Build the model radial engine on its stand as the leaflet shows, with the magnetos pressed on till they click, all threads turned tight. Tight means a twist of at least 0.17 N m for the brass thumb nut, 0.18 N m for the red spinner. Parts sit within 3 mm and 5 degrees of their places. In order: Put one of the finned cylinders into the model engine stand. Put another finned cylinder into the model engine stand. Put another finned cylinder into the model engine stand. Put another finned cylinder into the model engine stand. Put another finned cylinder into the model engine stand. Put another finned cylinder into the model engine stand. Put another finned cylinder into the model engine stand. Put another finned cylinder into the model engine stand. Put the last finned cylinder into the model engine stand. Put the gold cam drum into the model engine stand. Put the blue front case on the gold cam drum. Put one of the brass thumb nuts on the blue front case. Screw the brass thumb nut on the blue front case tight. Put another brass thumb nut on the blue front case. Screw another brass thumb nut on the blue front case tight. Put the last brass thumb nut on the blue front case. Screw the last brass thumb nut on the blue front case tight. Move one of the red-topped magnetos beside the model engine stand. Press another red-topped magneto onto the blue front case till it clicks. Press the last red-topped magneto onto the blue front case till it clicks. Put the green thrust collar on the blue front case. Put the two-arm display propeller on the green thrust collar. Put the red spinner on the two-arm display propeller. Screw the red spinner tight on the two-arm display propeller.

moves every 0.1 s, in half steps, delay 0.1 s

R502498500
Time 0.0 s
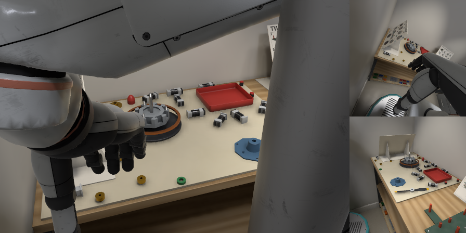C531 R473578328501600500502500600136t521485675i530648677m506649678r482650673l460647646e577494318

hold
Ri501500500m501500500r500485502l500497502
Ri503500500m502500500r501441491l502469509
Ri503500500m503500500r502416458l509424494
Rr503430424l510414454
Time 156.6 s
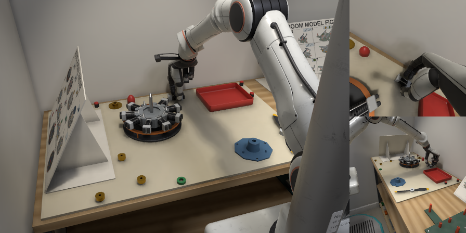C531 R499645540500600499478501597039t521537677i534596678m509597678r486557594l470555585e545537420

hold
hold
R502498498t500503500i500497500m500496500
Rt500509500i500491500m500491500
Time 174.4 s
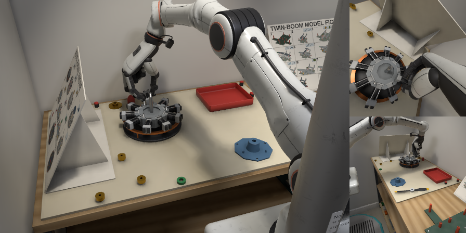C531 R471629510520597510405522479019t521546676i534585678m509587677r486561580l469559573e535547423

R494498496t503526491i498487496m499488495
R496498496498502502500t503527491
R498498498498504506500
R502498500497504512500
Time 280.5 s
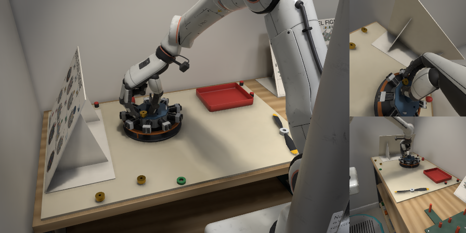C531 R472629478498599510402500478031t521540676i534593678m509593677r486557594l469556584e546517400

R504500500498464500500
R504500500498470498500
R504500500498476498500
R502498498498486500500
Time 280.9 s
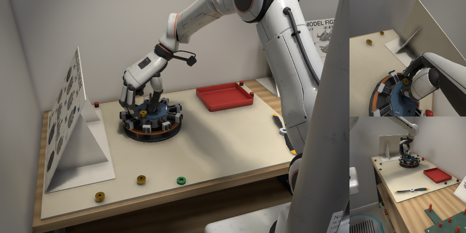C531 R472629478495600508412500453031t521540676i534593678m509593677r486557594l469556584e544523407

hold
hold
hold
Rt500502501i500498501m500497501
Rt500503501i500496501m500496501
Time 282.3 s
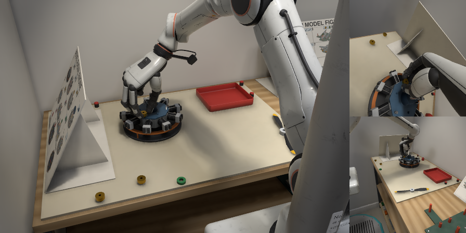C531 R472629478495600507414499450014t522548676i534583678m508584677r486557591l470556582e543525408

R502498498500528500500t502525491i497487495m500488495r500500496l501501497
R502498498500546500500t503528490i496485495m500487495r500500496l501501497
R500496498502554500500t504531488i496484494m499485493r500501496l500501497
R500496498502554500500t506531488r499501496l500500497
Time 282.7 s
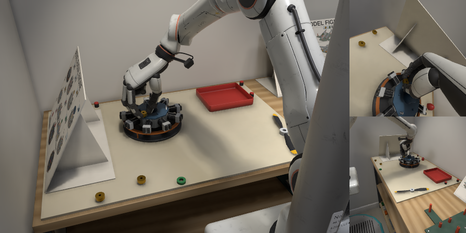C531 R472629478498600508404500472012t518550676i534582678m509584678r486557586l470558578e545521404

R500496500502554500500t508527490i497488495m499486494r499501496l500501497
R502496500502554500500t510522493i498491497m500488495r499501496l500501497
R502496502504554500500t513526491i497490496m500486494l500501497
R502496502504554500500t515529489i497489496m500484493r500502498
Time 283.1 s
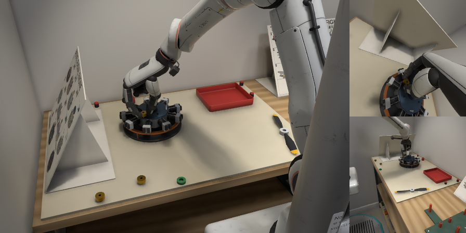C531 R472629477502600507401501513011t513550675i534580677m508585678r486558581l469559574e547514395

R502496502504552500500t516531488i497488496m499482492
R504496502502548500500t518531488r500502499
R504496504502540498500t520531488m498480491r499502499
R504496504502536498500
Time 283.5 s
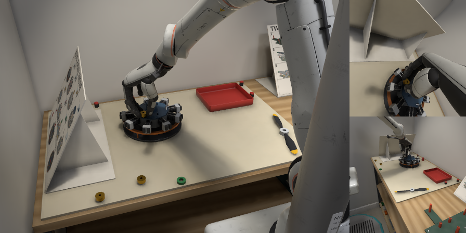C531 R472629477504600506412501548010t511551675i535578677m509586678r486560580l469559572e548510388

R504496502504532498500t522531488i496489495
R504496502504528498500
R502496498500518498500t522531488i495484493m500486493
Ri494482493m500489495
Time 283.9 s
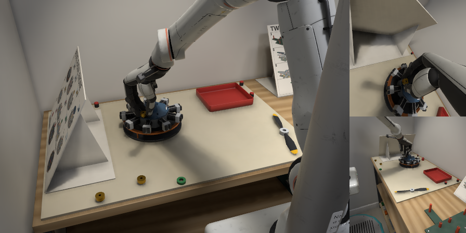C531 R473630478506600506424501565009t513551675i535582678m507580676r485561580l469559572e548509385

hold
Rt522531488
hold
Rt515520494i497488496m500493497
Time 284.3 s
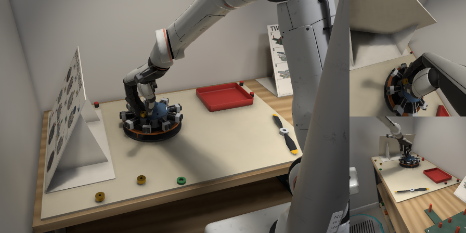C531 R472629478507600506425501566010t514551675i534583678m507580677r485561580l469559572e547509384

Rt502503499i500498499m500499499
Rt500499500i500501500m500501500
Rt500499500i500501500m500501500
Rt501498500i500502500m500502500
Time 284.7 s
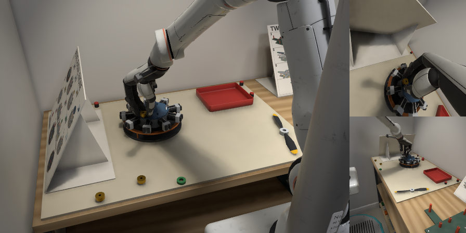C531 R472629478507600506425501566013t512549675i534585678m507582677r485561580l469559572e547509384

Rt501498500i500502500m500502500
R502498498500500500500t503493500i499507499m500508499r500499502l501498503
Rt506492501i499507500m501510500r500499505l500499505
Rt506494501i500505500r501496507l501496506
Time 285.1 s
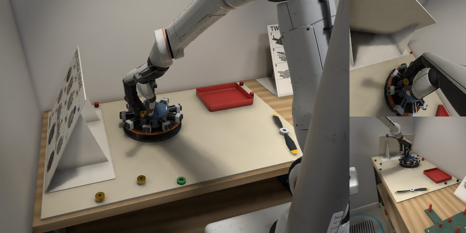C531 R472629478507600506425501566023t515544675i534590678m507588677r485560581l469558574e547509384

Rt505498501i500501500m501503501r500498509l501498507
Rr500500505l500500505
Rr500501505l500501504
Rt501500500r500500503
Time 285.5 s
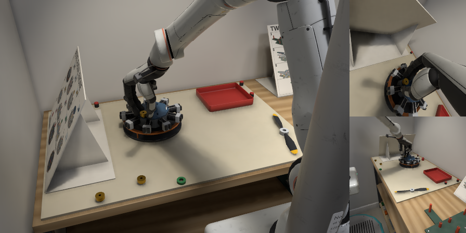C531 R472629478507600506425501566031t520540677i534592678m508593678r486558590l469556582e547509384

Rl501500502
Rr500499502l501499502
R502490498t500498500i500502500m501501500
R502470498
R499456486t500499500m500501500
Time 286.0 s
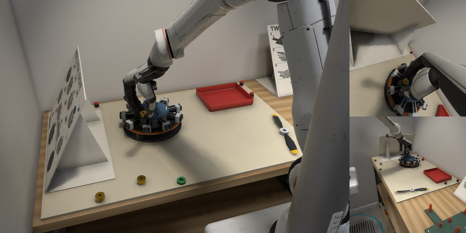C531 R472629478507600506425501566032t521540677i534593678m509593678r486557594l470555585e547509384

R494460458500504502500
R489478431498508502500
R484498413498508502500
R482512407498508502500
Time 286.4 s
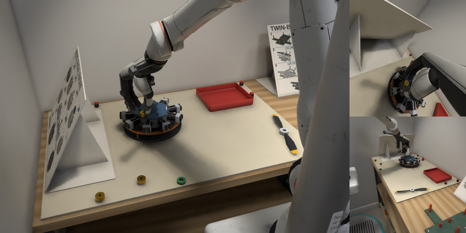C531 R471622469506600506427501569034t521539677i534594678m509594678r486557594l470555585e551506376

R482516405496508502500
R482514409496508502500
R482516411496510502500
R484516411496510502500
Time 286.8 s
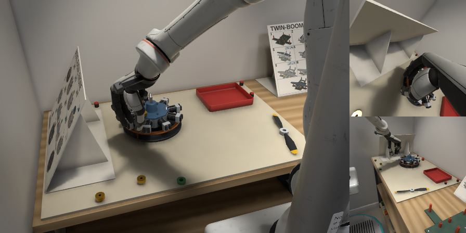C531 R467625449505600504432500573034t521539677i534594678m509594678r486557594l470555585e554503367

R482518407496508504500
R480518403496510504500
R481520397496510502500
R482518403496510502500
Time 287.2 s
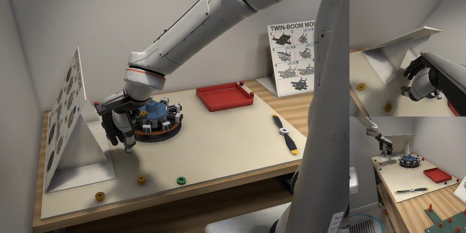C531 R463628429504600503438500578034t521539677i534594678m509594678r486557594l470555585e556502361

R484518415496508504500
R487516425496506504500
R489512437496506502500
R492510452
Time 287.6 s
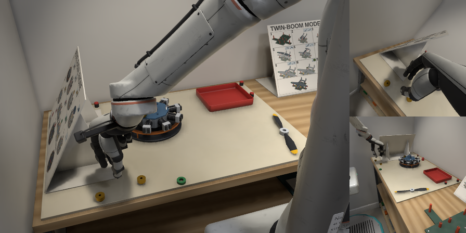C531 R459632410502600502443499582034t521539677i534594678m509594678r486557594l470555585e556502358

R494508466496502500500
R497504478496502502500
R500500492
hold
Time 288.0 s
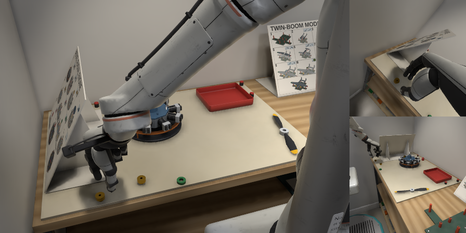C531 R457634401501600501445500584034t521539677i534594678m509594678r486557594l470555585e555502357

R502500500
hold
R496502500
R484510497
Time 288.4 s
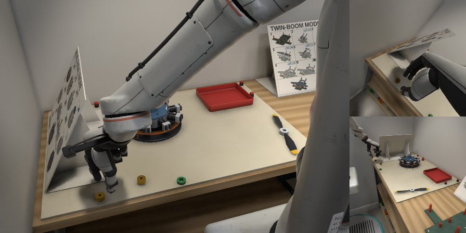C531 R457634401501600500445500584034t521539677i534594678m509594678r486557594l470555585e555502357

R476520497
R478530497
R484534499
R494532500
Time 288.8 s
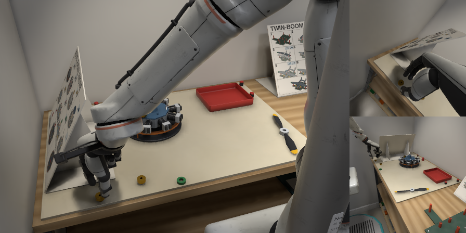C531 R452639400501600500445501584034t521539677i534594678m509594678r486557594l470555585e548503358

R500528500
R504522500
R502512500
R502504500
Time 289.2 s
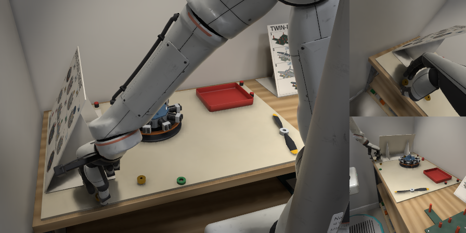C531 R451645400501600500445501583034t521539677i534594678m509594678r486557594l470555585e542505360

R502500500
hold
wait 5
Rt500505500i500496500m500496500
Rm500495500
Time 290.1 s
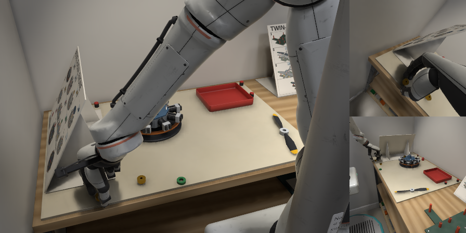C531 R451646400501600500445500584034t521539677i534594678m509594678r486557594l470555585e542505360

Rt500505500i500496500
Rt500504500i500496500m500495500
Rt500504500i500496500m500495500
Rt500504500i500496500m500495500
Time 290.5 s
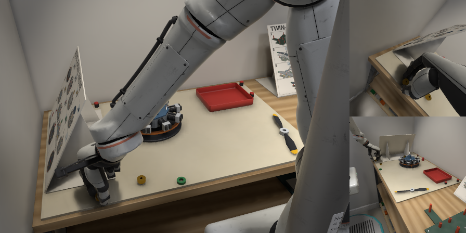C531 R451646400501600500445500583023t521545677i534589678m509589678r486557594l470555585e542505360

Rt500504500i500495500m500495500
Rt500499500i500495500m501500500
Rt500501500i500499500m500499500
Rt501509497i499498499m500496498r500500499l500500499
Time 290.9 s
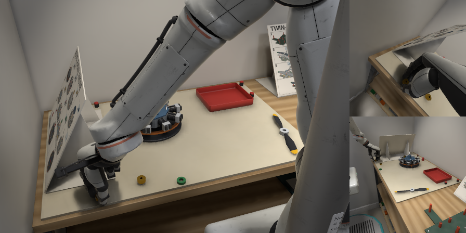C531 R451646400501600500445500583017t521546677i534585678m509585678r486557594l470555585e542505360

Rt502517495i499496498m499493497r500500496l501500496
Rt502517495i499494498m500492497l501501496
R502490502t501515496i499493498r500500496l502501496
R504470504m500492497r500500496l501501496
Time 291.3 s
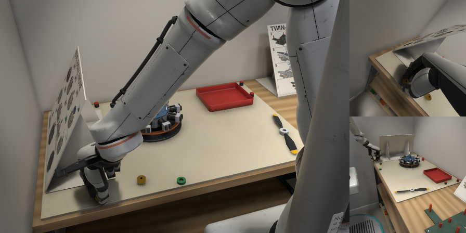C531 R451646400501600500445500584014t522549676i534585678m509584678r486557591l470556581e542505360

R513454513r500500496
R534454536500502500500r500501496l500500497
R553464561r500501496l500501497
R568474577t500515495i498492497m499491496r500501496l500501497
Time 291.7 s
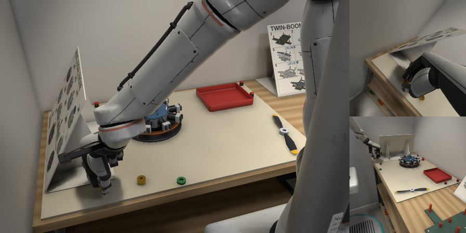C531 R455638404501600500445500584014t522549676i534585678m509584678r486557586l470556577e550503359

R578480586t500517495i498491497m499490496r499501496l500501497
R582484588500502498500t501519493i498490496m499489495r499501497l500501498
R580484590t501521493r499502498l500501498
R578484590502502500500l500502499
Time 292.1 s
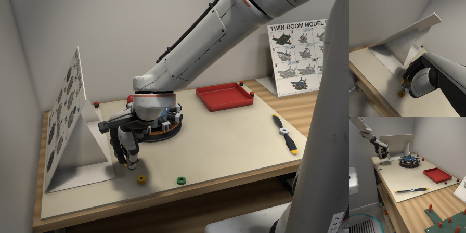C531 R471634422501600499446501584013t522549676i534584678m508584678r486558581l469558574e560501358

R576482588r500502499l500501499
R566482581502502498500
R555482575
R545482572502502498500
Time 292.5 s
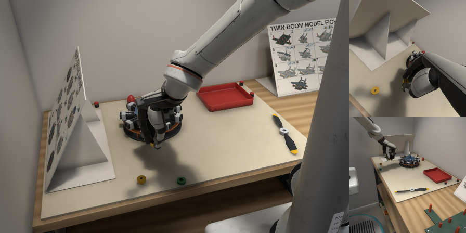C531 R486631441500600499447501585013t522550676i534584677m508583678r486560580l469559572e564501359

R541482574
R538478584502502498500
R530476595
R511472605502502500500
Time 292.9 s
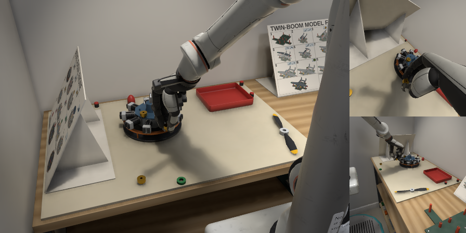C531 R494627458500600499448501585013t522550676i534584677m508583678r486560580l469559572e562502363

R495472604502504500500t500520493r499501499
R486474595
R480484579502502498500
R483498561
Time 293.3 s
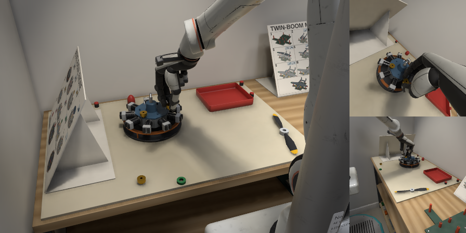C531 R494622480500600498449502586013t522550676i534584677m508584678r485561579l469559572e557505376

R486510545504502500500
R493518520
R498518504
Rt500518494i498491497
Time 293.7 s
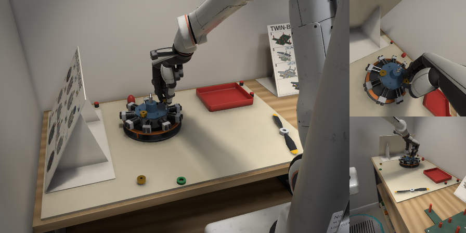C531 R491623491501600498450502587013t522550676i534584677m508584678r485561579l469559572e553508385

R502502498t499513496i499494498m500492496
hold
hold
R500498498
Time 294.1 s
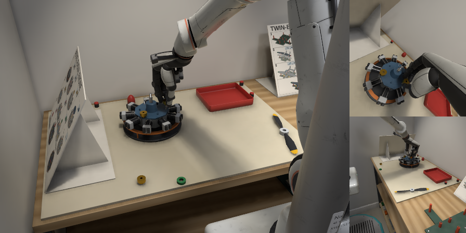C531 R491625491501600499450501587013t521549676i534584677m508584678r485561579l469559572e553508385

hold
hold
R500500498500500502500
R500504498t499515495i498493498
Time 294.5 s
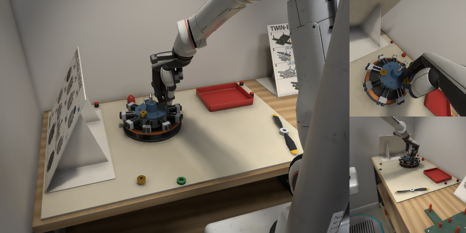C531 R491625491501600499450501587013t521549676i534584677m509584678r485561579l469559572e553508386

R502506498
R502506498t500516495
R502508498m500491496
R502508498
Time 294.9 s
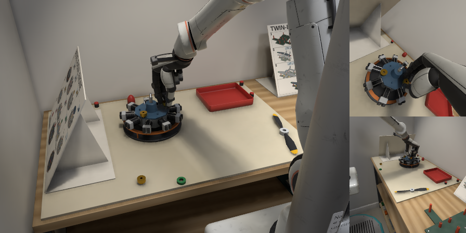C531 R490627491500600499450501587014t521549676i533584678m509584678r485561579l469559572e552509386

R502510498t501518494i499492497m500490496
R502506498
Rt501519494
R500500498500510500500t501521493i498492498
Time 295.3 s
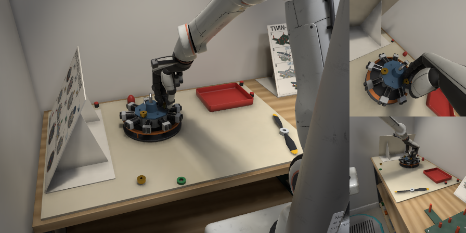C531 R490628491500600499450501587013t521549676i534583677m509583677r485561579l469559572e552509387

R500500498500520500500
R500500498500524500500
R500500498500528500500
R500500498500530500500
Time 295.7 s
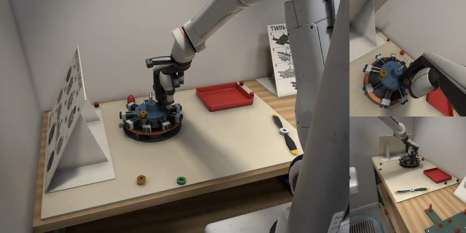C531 R490628491500600499461501592013t520549676i533583678m509584677r485561579l469559572e551509386

R500500500500524498500
hold
hold
hold
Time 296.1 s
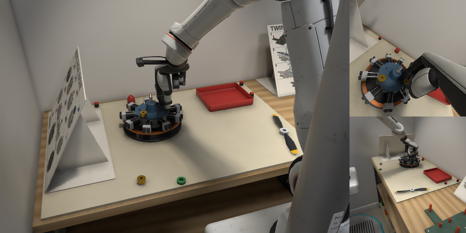C531 R490628491500600499477501597013t520549676i533583678m509584678r485561579l469559572e550509385

Rt502518494i499493497m499491496
Rt501508498i500497499m500496498
Rt500499500i500501500m500501500
R502500498t500499500
R502500498t500499500i499502500m500502500
Rt500499500i500503500m500502500
Rt500496500i500505500m500505500r500500501l500500501
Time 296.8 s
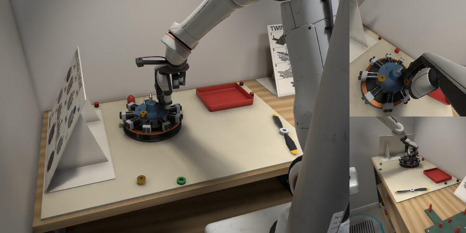C531 R490629491500600499476501597018t520546676i533585677m509586678r485561579l469559572e549509385

Rt501490500i500511500m500511500r500499502l500499502
Rt501492500i500508500m500509500r500497509l501497507
Rt501496500m500505500r500498506l501498505
Rl501498507
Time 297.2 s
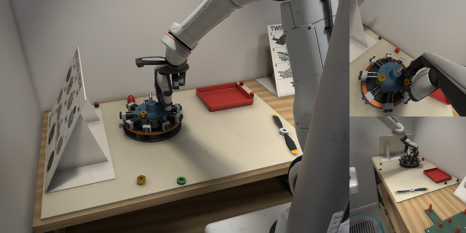C531 R490629491501600499476501597036t521538676i533595677m509596678r485558585l469557577e549509386

R502496498500508500500r501498505l501499506
R502496500500518500500
R502494500500528500500r500498504
R502494500500536500500r500500503l501500501
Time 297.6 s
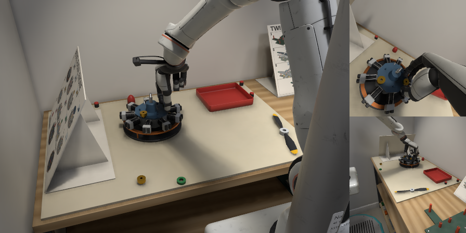C531 R491629491500600499486501599036t521538676i533595678m509596678r486556591l469556584e549509385

R502492502502538500500
R500494502502534498500r500501502
R502494500500528498500
R502496498498522500500
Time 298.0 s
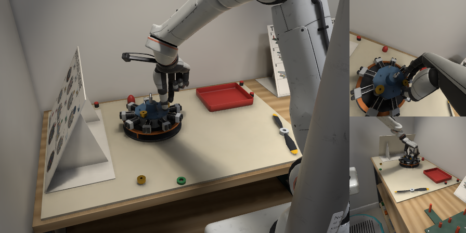C531 R491627492500600500513500599036t521538676i533595678m509596678r486556594l470556584e545511386

R502496500500512500500
hold
hold
hold
hold
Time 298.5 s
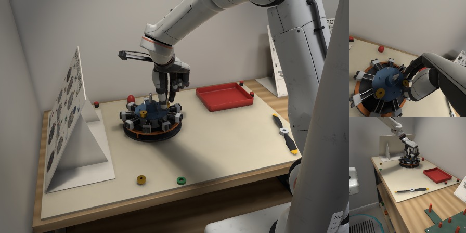C531 R491627492501600499520501598036t521538676i533595678m509596678r486557594l470556584e544511387

hold
R502498496
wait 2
R489498518
R478498537
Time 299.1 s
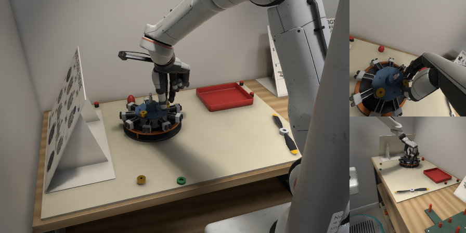C531 R491627491501600499520501598036t521538676i533595678m509596678r486557594l470556584e544511387

R488500545
R506498544
R528498533
R543498518t498504499
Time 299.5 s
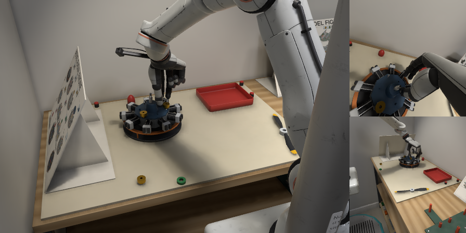C531 R488627500501600499520501598039t523535677i533595678m509596678r486557594l470556584e540516393

R550498494t494505499
R547498474t489502499
R524498457t491497500
R498502452t494493501
